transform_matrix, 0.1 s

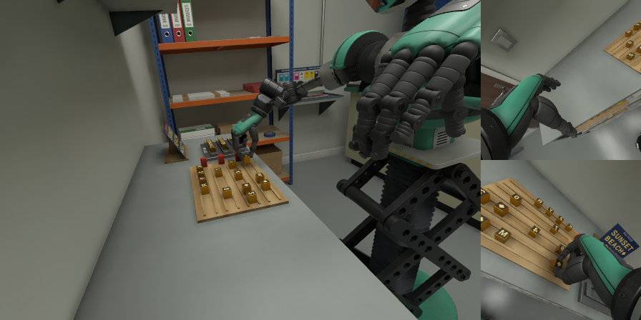R 487 -137 45, 0 0 -100, 100 6 0, 6, tips 15 32 124, 15 61 125, 7 44 70, -10 40 63, -21 39 56. L 402 360 234, 0 0 -100, -100 0 0, 96, tips 15 12 123, 21 -106 124, 4 -106 125, -12 -107 122, -28 -104 102. Camera 623 563 317, -15 -91 -37, -98 19 -8
right matrix: -0.060 0.998 -0.001 0.487 0.998 0.060 0.000 -0.137 0.000 -0.001 -1.000 0.045; gripper: 0.006; thumb: 0.015 0.032 0.124; index: 0.015 0.061 0.125; middle: 0.007 0.044 0.070; ring: -0.010 0.040 0.063; little: -0.021 0.039 0.056
left matrix: 0.001 -1.000 -0.005 0.402 -1.000 -0.001 -0.003 0.360 0.003 0.005 -1.000 0.234; gripper: 0.096; thumb: 0.015 0.012 0.123; index: 0.021 -0.106 0.124; middle: 0.004 -0.106 0.125; ring: -0.012 -0.107 0.122; little: -0.028 -0.104 0.102

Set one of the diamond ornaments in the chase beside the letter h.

right matrix: -0.060 0.998 -0.001 0.489 0.998 0.060 -0.001 -0.142 -0.001 -0.002 -1.000 0.078; gripper: 0.000; thumb: 0.017 0.049 0.119; index: 0.018 0.044 0.119; middle: 0.007 0.044 0.068; ring: -0.010 0.040 0.060; little: -0.020 0.040 0.055
left matrix: 0.001 -1.000 -0.004 0.402 -1.000 -0.001 -0.003 0.360 0.003 0.004 -1.000 0.234
